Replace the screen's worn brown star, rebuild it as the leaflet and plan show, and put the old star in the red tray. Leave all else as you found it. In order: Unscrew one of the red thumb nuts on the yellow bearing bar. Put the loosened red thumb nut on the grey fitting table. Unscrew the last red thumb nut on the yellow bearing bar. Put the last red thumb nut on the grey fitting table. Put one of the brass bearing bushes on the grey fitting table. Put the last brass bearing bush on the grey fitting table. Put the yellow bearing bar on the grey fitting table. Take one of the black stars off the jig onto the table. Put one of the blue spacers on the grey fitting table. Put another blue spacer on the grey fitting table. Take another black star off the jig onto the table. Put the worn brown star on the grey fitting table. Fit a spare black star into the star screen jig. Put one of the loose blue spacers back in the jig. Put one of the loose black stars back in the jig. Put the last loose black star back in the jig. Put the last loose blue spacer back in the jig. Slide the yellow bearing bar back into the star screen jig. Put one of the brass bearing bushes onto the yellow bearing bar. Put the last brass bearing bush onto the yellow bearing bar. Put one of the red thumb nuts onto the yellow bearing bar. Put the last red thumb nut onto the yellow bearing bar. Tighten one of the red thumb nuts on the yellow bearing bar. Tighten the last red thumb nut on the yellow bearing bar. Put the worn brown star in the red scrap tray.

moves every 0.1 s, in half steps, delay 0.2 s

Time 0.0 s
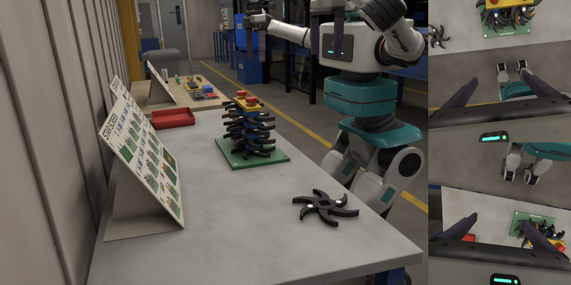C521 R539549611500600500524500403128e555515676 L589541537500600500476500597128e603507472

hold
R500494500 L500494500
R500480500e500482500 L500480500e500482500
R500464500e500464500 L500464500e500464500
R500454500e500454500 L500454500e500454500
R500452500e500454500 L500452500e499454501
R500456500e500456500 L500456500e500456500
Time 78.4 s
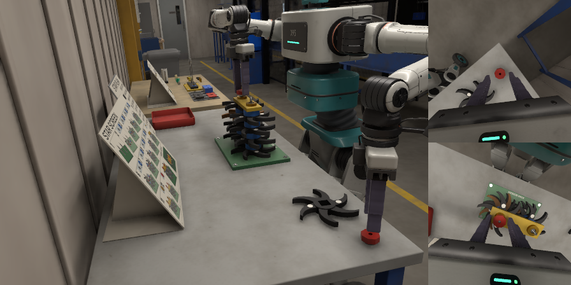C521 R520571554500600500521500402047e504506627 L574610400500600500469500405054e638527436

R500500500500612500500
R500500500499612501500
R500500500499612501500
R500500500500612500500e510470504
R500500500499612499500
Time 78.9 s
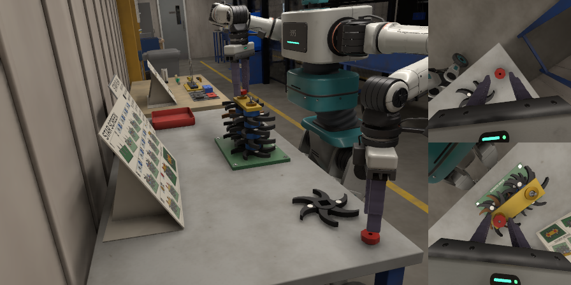C521 R520571554499600500418500442047e506500628 L574610400500600500469500405054e638527436

R500498500500612500500
R500500500500612500500
R500500500500610500500
R500500500499610501500e515468498
R500500500499612501500
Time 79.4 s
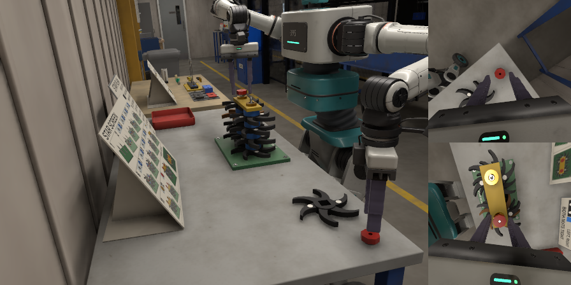C521 R520571554500600500409500542047e509493627 L574610400500600500469500405054e638527436

R500500500500612500500
R500500500500612500500
R500500500500612500500e522464493
R501500501500612500500
R500498500500612500500
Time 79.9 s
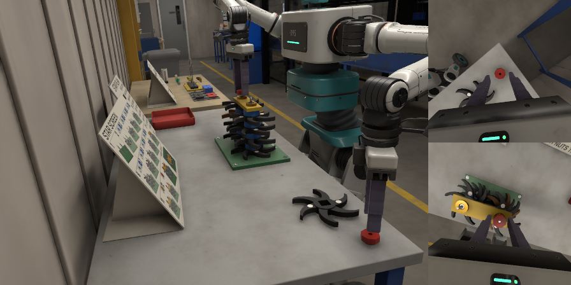C521 R519571554500600500482500598047e514484626 L574610400500600500469500405054e638527436

R500498500500610500500
R500500500500610500500
R500500500500604500460
R500500500500566500460
R500500500500524500460
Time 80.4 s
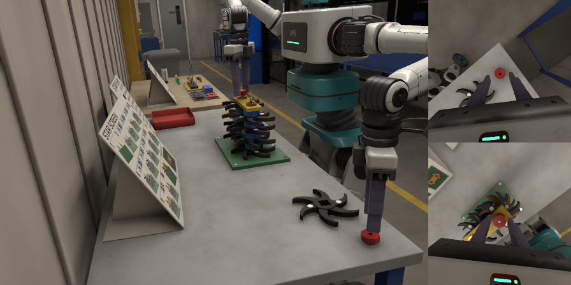C521 R520571554500600500582500557047e521475623 L574610400500600500469500405054e638527436

R500500500
R500500500500498500460
hold
hold
hold
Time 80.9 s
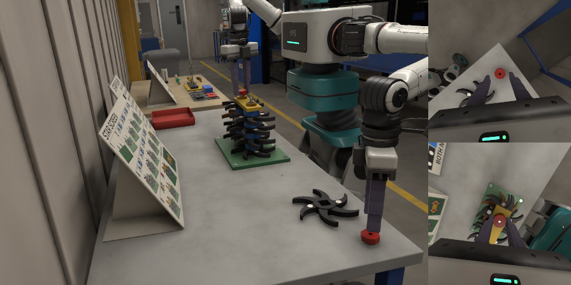C521 R520571554500600500587500549034e521474623 L574610400500600500469500405054e638527436

R500500500500454500500
R500500500500406500500e478524510
R500500500500390500500
R500500500500388500500
R500500500500388500500
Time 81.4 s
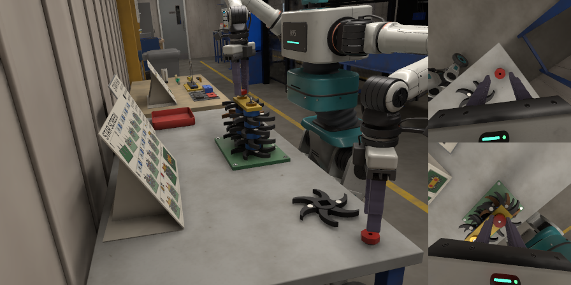C521 R520571554500600500549500587034e518478625 L574609400500600500469500405054e638527436

R500500500500388500500
R500500500500388500500
R501500501500388500500
R501500501500388500500e486528504
R501500501500388500500
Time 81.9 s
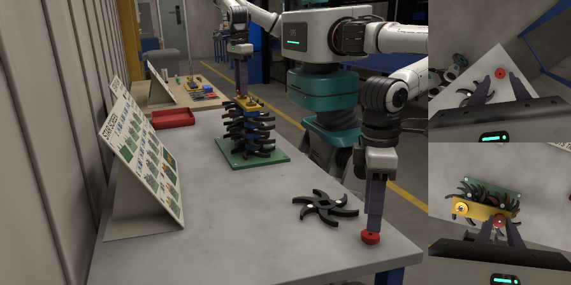C521 R520571554500600500447500585034e511488627 L574610400500600500469500405054e638527436

R500500500500388500500
R500500500500388500500
R500498500500388500500e489524501
R500498500500388500500
R500498500500388500500
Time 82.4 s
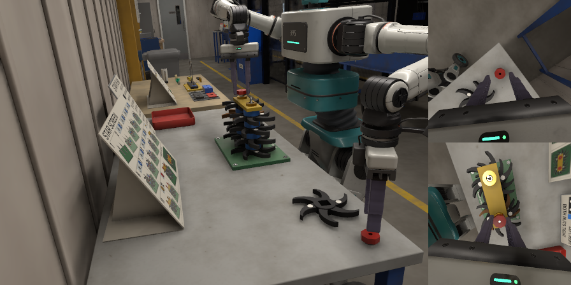C521 R520571554500600500400500496034e508496628 L574609400500600500469500405054e638527436

R500498500500388500500
R500498500500388500500e494518500
R500498500500388500500
R500498500500388500500
R500498500500388500500
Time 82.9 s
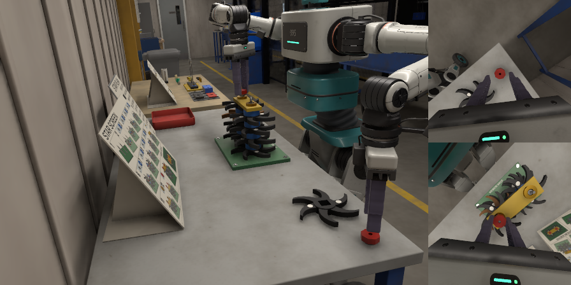C521 R520571554500600500454500411034e505503628 L574610400500600500469500405054e638527436

R500498500500388500500
R500498500500388500500e497512497
R500498500500388500500
R500498500500388500500
R500498500500388500500
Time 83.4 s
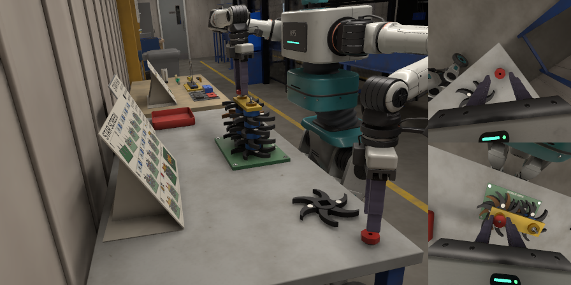C521 R520571554500600500564500423034e504508627 L574610400500600500469500405054e638527436

R500498500500396500514
R500498500500436500513
R500498500500478500500
R500500500500496500500
R500502500500508500500
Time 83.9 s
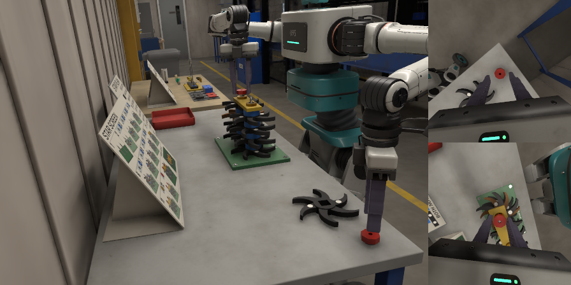C521 R520570554500600500596500473048e503512627 L574609400500600500469500405054e638527436

R501502501500548500500
R501500501500590500500e504478504
R500500500500608500500
R500500500500610500500
R500500500500612500500
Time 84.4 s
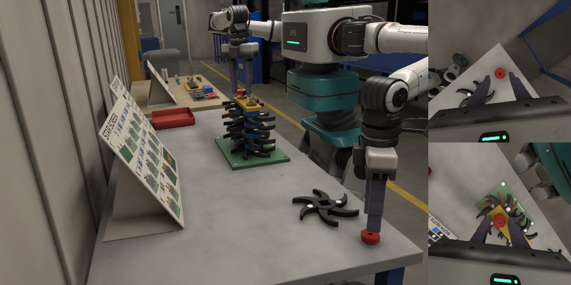C521 R520571554500600500567500426047e503509627 L574610400500600500469500405054e638527436

R500500500500612500500
R500500500500612500500e506476503
R500500500500612500500
R500498500500612500500
R500500500500612500500
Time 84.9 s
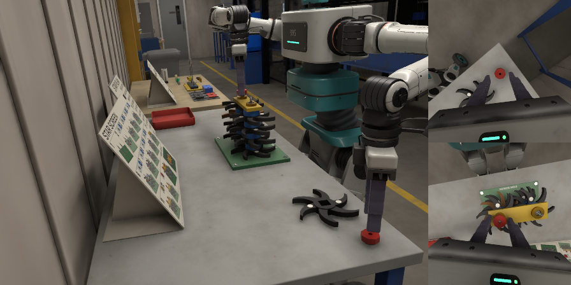C521 R520571554500600501459501409047e505503627 L574610400500600500469500405054e638527436

R500500500499612501500e510472504
R500500500499612501500
R500498500497612500500
R501500499499612499500
R500500500500612500500e513470498
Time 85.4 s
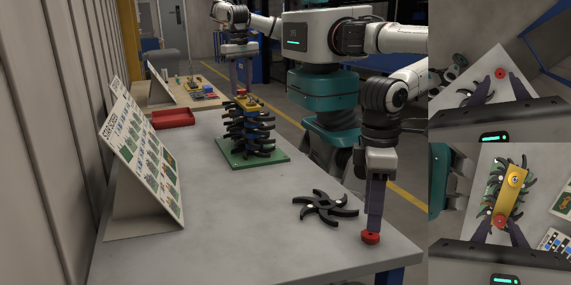C521 R520571554500600500400500491047e507497628 L574610400500600500469500405054e638527436

R500500500500610500500
R500498500500610500500
R500500500500612500500
R500500500500612500500e518466495
R500500500500612500500
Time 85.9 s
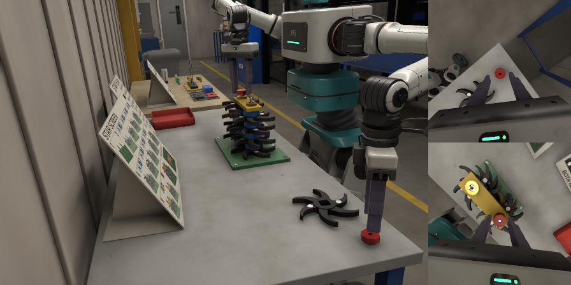C521 R520571554500600500443500582047e510490627 L574610400500600500469500405054e638527436

R500500500500612500500
R500500500500612500500
R500500500500612500500
R500500500500612500500e529460488
R500500500500610500500
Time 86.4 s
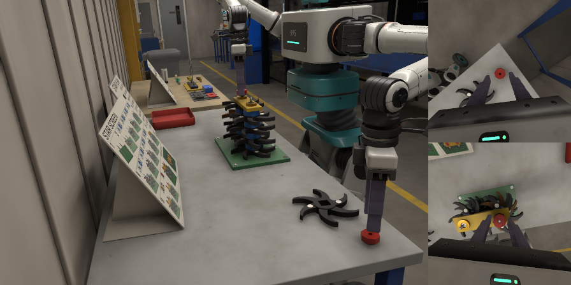C521 R520571554500600500544500590047e516481626 L574610400500600500469500405054e638527436

R500498500500604500460
R500498500500564500460
R500500500500522500460
hold
R500500500500500500490
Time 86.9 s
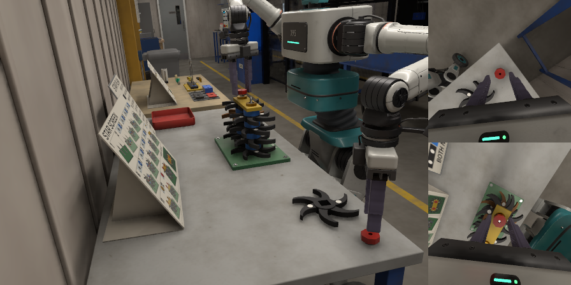C521 R520571554500600500587500549035e522474623 L574610400500600500469500405054e638527436

R500500500500500500490
R500500500500500500490
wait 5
R500500500500452500500
R500500500500406500500
R500500500500390500500
R500500500500388500500
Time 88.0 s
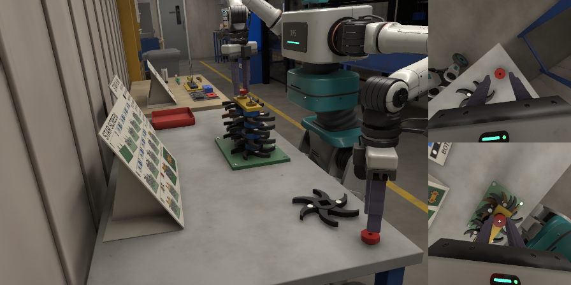C521 R520571554500600500557500582034e519477624 L574610400500600500469500405054e638527436

R500500500500388500500
R500500500500388500500
R500500500500388500500
R500500500500388500500e485526505
R500500500500388500500
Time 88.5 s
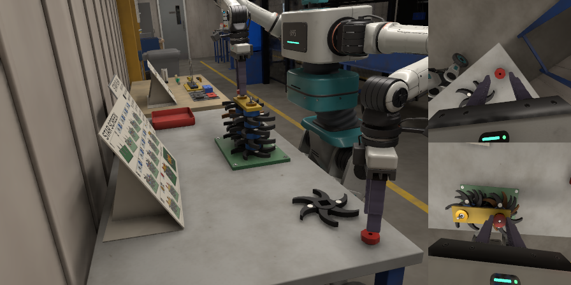C521 R520570554500600500466500594034e512487627 L574610400500600500469500405054e638527436

R500500500500388500500
R500500500500388500500
R500500500500388500500
R500500500500388500500e490522502
R500500500500388500500
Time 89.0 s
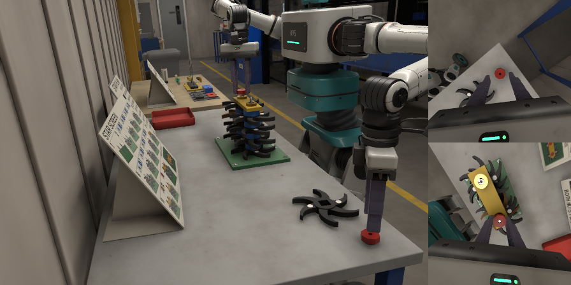C521 R520570554500600500401500517034e508495628 L574610400500600500469500405054e638527436

R500500500500388500500
R500500500500388500500
R500500500500388500500
R500500500500388500500e494518500
R500500500500388500500
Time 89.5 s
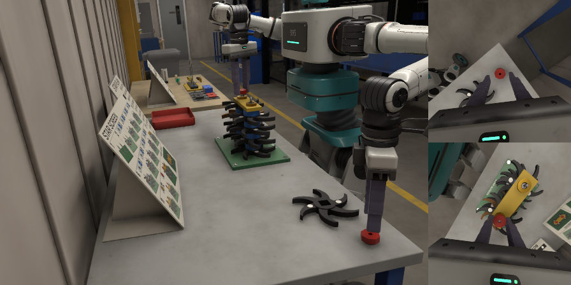C521 R520570554500600500437500422034e505502628 L574610400500600500469500405054e638527436

R500500500500388500500
R500500500500388500500
R500500500500388500500
R501500501500388500500e497514497
R501500501500388500500
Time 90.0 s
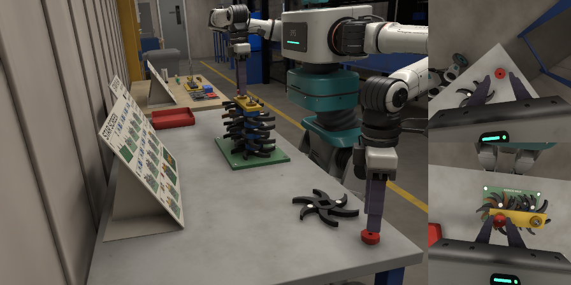C521 R520570554500600500536500407034e504508627 L574610400500600500469500405054e638527436

R501500501500388500500
R501500501500396500514
R500500500500436500513
R500500500500478500500
R500500500500496500500
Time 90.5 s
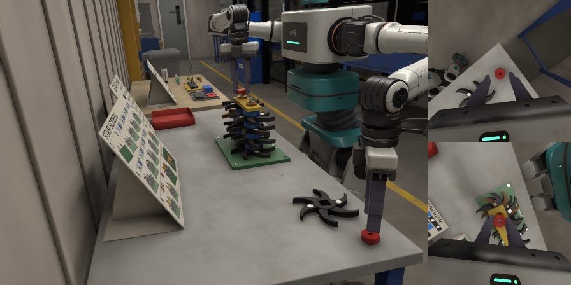C521 R520570554500600500596500471034e503512627 L574610400500600500469500405054e638527436

R500500500500508500500
R500500500500550500500
R500500500500592500500e504480501
R500500500500612500500
R500500500500616500500
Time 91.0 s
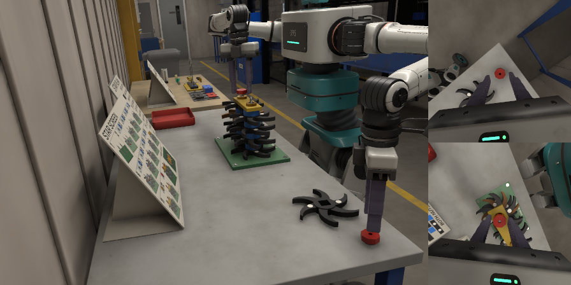C521 R520570554500600500581500441047e503510627 L574610400500600500469500405054e638527436

R500500500500616500500
R501500501500614500500e506476503
R500500500500614500500
R500500500500616500500
R500500500499616499500
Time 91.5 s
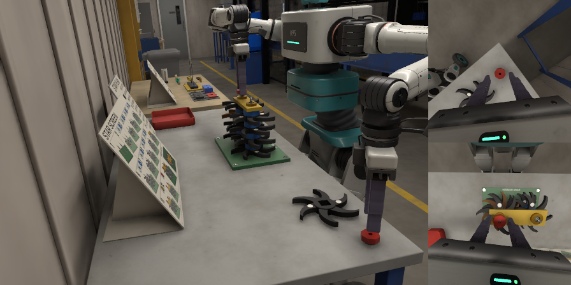C521 R520570554500600501475500403047e505505627 L574609400500600500469500405054e638527436

R500498500499616499500e509472505
R500498500500616500500
R500500500500614500500
R500502500500614500500
R500500500500616500500
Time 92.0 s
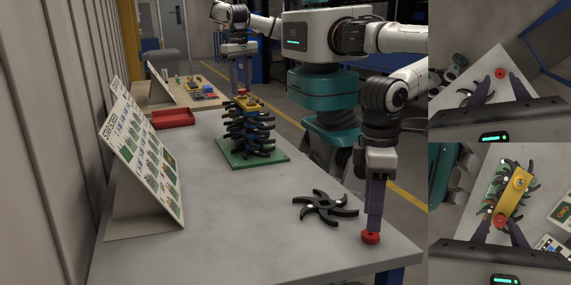C521 R520570554500600500405500468047e507498628 L574610400500600500469500405054e638527436

R500498500499616501500e516466501
R500500500499616501500
R500500500500614500500
R500500500500606500460
R500498500500568500460
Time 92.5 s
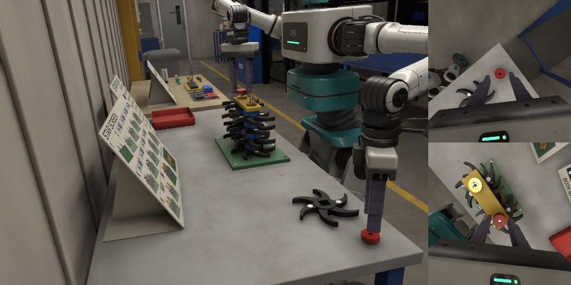C521 R520570554500600500435500576047e510490628 L574610400500600500469500405054e638527436

R501500499500524500460
hold
R499500501500500500460
R500500500500500500490
R500500500500500500490
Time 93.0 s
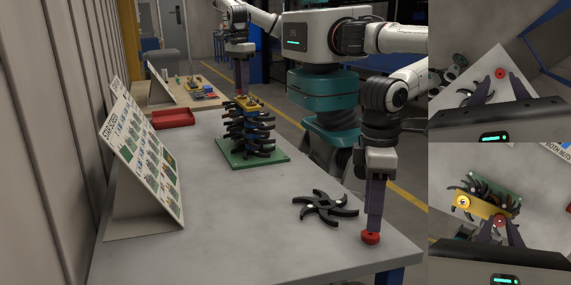C521 R520570554500600500451500587035e511488627 L574610400500600500469500405054e638527436

R500500500500500500490
hold
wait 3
R500500500500452500500e496508502
R500500500500404500500
R500500500500388500500
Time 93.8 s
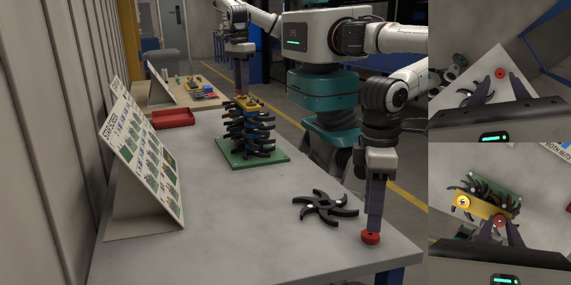C521 R520570554500600500432500573034e511489627 L574610400500600500469500405054e638527436

R500500500500386500500
R500500500500386500500
R500500500500386500500e490524499
R500500500500386500500
R500500500500386500500
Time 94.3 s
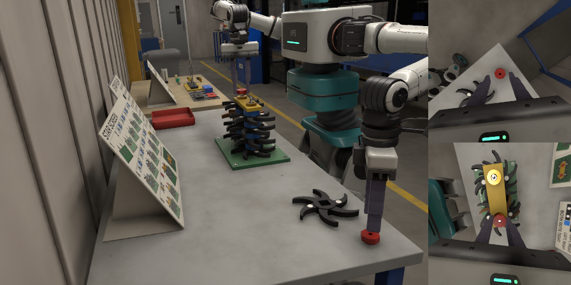C521 R520570554500600500401500485034e507497628 L574609400500600500469500405054e638527436

R500500500500388500500
R500500500500388500500e494520497
R500500500500386500500
R500500500501386501500
R501500501501386501500
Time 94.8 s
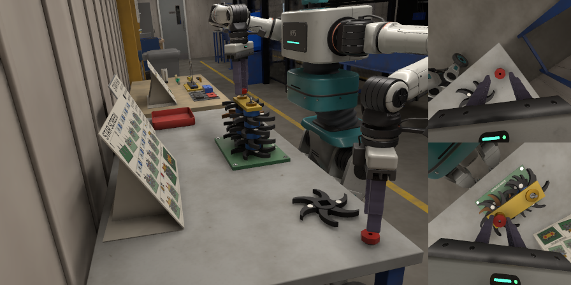C521 R519570554500600500465500406034e505504628 L574610400500600500469500405054e638527436

R501500501500386500500
R501500501501386501500e497512495
R501500501501386501500
R501500501500386500500
R500500500501394501500
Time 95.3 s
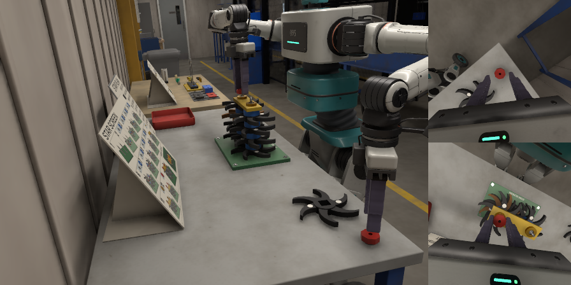C521 R520570554500600500574500432034e503509627 L574610400500600500469500405054e638527436

R500496500501434501500
R500492500
hold
hold
hold
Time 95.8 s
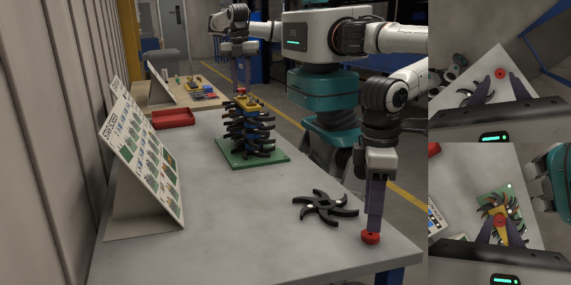C521 R520569554499600500594501466034e503512626 L574610400500600500469500405054e638527436

R500488500
R501476501
R500474500
R500480500
R500488500
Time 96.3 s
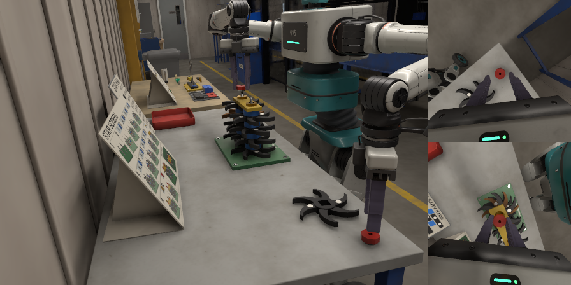C521 R520565554499600500594501466034e503510626 L574610400500600500469500405054e638527436

hold
hold
hold
R494500524500508500500 L499474501
R489500552500520500500 L499446504
R483500576499530499500e511498577 L496418513
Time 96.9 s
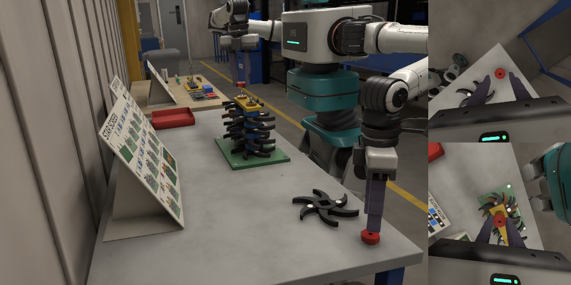C521 R520564554499600500594501465034e503509628 L574609400500600500469500405054e639527436

R479500589501534499500 L493404520
R478500593501536499500 L488402532
R478500593501536499500 L483406543e494506497
R478500593501536499500 L476414559
R478500593501538501500 L471426571
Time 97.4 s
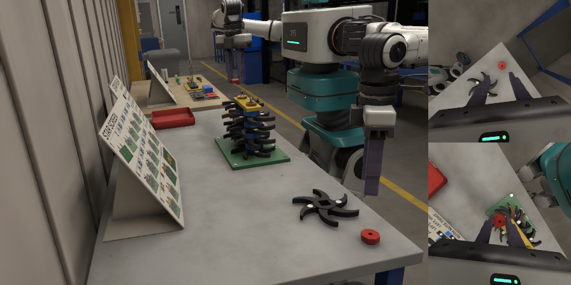C521 R514564579500600499577500437034e509511653 L571583407500600500469500405054e640527437

R480500595501538501500 L468440581
R480500595501536499500 L465452590
R480500592501536499500e559510575 L463464596
R478502590503536500500e560506565 L460474599
R479504586501536501500 L460482601
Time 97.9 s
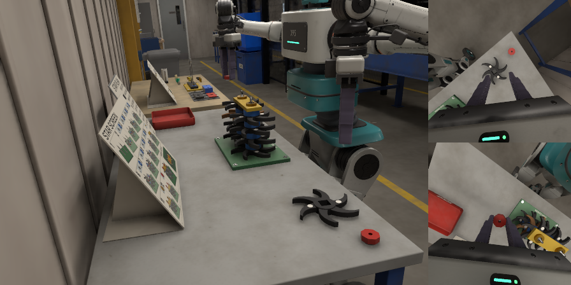C521 R508564602500600499554499416034e523515676 L564568427500600499469499405054e633526434

R479508583501538501500 L459488603
R482514580501538501500 L459496603
R483520576501536499500 L460500601
R483524570501536499500 L460502601
R484528566501536501500 L459500603
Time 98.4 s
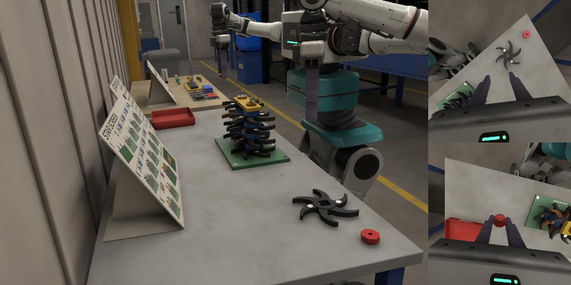C521 R503566625500600500521500402034e539520690 L553564454500600499469499405054e616524429

R485532562501536501500 L459500603
R485536559500536500500 L460500601e394482507
R487540553500536500500 L460500601e392480516
R489546549501538501500 L460500601e388482526
R488550543501538501500 L460500601e389480537
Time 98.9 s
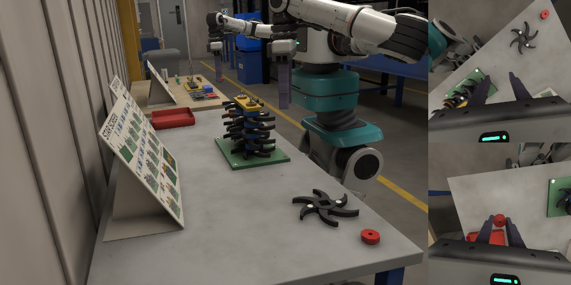C521 R499575643501600500487500401034e551523696 L542564482500600499469500405054e587519430

R491556537500536500500 L459500600
R492560533499536501500 L459500600
R493566529500536503500 L460500599
R496570523501536501500 L464500591
R497576519500536500500 L470500578
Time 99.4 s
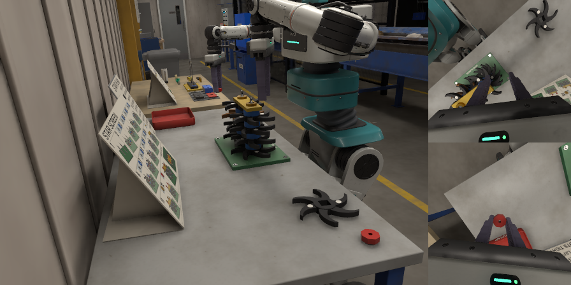C521 R496591653500600500453500412034e557525698 L531564510501600499469500405054e557514445

R496580513500536500500 L478500558
R498580509499534501500 L485500538
R500572503499522501500 L492500517
R500560500501510501500
R499542499501504501500
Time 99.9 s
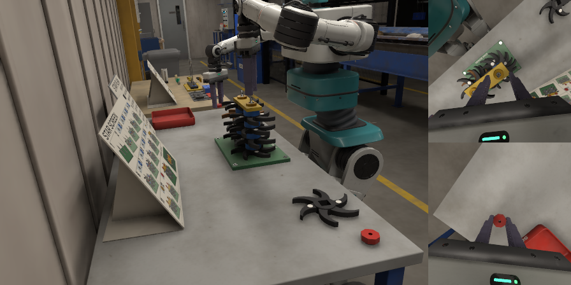C521 R496614657501600500426500432034e556527698 L525564526500600500469500405054e546513456

R500526500
R500512500
hold
hold
L501516499
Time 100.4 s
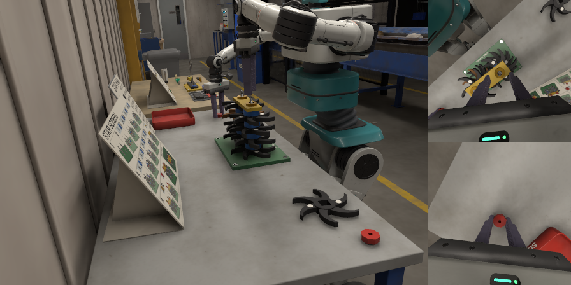C521 R496620657500600500425500434034e554528697 L525564526500600500469500405054e546513455

L501532499
L501538499
L500532500e501508499
L500528500
L500524500
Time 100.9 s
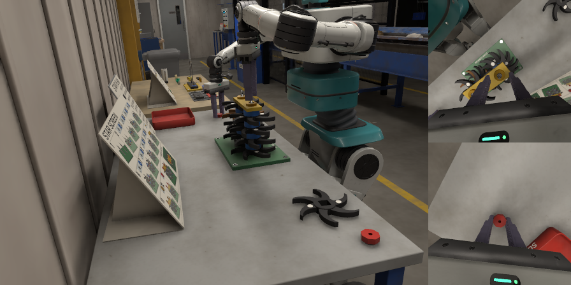C521 R496620657500600500425500434034e554528697 L525572526500600500469500405054e546516455

L500516500
hold
hold
R500502500500500500518 L500498500500500500460
L500500500500500500460
L500500500500500500460
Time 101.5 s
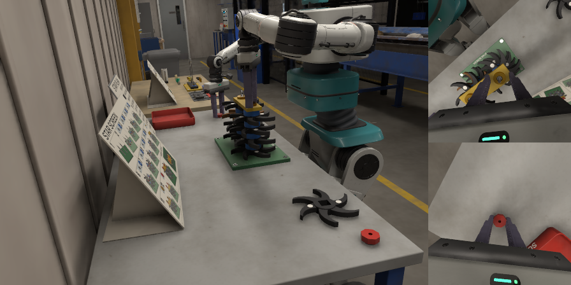C521 R496620657500600500425500434034e554528697 L526575526500600500469500405054e546517454

L500500500500500500460
L500500500500500500466
hold
R500498500 L500498500
R500486500 L500486500
R500472500 L497470500
